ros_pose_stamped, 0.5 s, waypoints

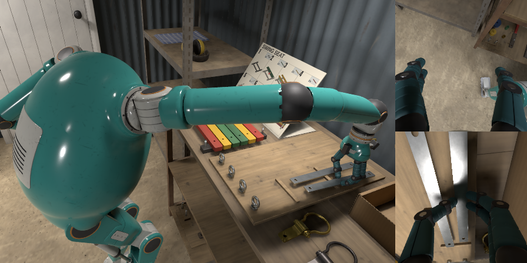R 531 -591 857, -6 -1 -100, -35 -94 3, 15, tips 0 -16 145, 12 17 146, -12 17 146. L 163 372 583, 51 0 -86, 0 -100 0, 126, tips 0 75 145, 12 -74 147, -12 -74 147. Base. Camera -251 -755 1441, 56 62 -55, 75 -66 3
right_pose: {position: {x: 0.5310, y: -0.5908, z: 0.8565}, orientation: {x: 0.983, y: -0.180, z: -0.027, w: 0.011}}
right_gripper: {position: 0.0152}
right_thumb: {thumb_x: 0.0000, thumb_y: -0.0156, thumb_z: 0.1451}
right_index: {index_x: 0.0115, index_y: 0.0167, index_z: 0.1463}
right_middle: {middle_x: -0.0115, middle_y: 0.0166, middle_z: 0.1461}
left_pose: {position: {x: 0.1626, y: 0.3723, z: 0.5828}, orientation: {x: 0.964, y: -0.002, z: 0.264, w: 0.001}}
left_gripper: {position: 0.1261}
left_thumb: {thumb_x: 0.0000, thumb_y: 0.0751, thumb_z: 0.1454}
left_index: {index_x: 0.0115, index_y: -0.0741, index_z: 0.1465}
left_middle: {middle_x: -0.0115, middle_y: -0.0741, middle_z: 0.1465}
base: {forward: 0.0000, left: 0.0000, turn_left: 0.000}

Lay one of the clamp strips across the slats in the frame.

right_pose: {position: {x: 0.5308, y: -0.5905, z: 0.8586}, orientation: {x: 0.983, y: -0.180, z: -0.027, w: 0.011}}
right_gripper: {position: 0.0000}
right_thumb: {thumb_x: 0.0000, thumb_y: -0.0014, thumb_z: 0.1394}
right_index: {index_x: 0.0115, index_y: 0.0046, index_z: 0.1424}
right_middle: {middle_x: -0.0115, middle_y: 0.0045, middle_z: 0.1424}
left_pose: {position: {x: 0.1628, y: 0.3722, z: 0.5829}, orientation: {x: 0.964, y: -0.002, z: 0.264, w: 0.001}}
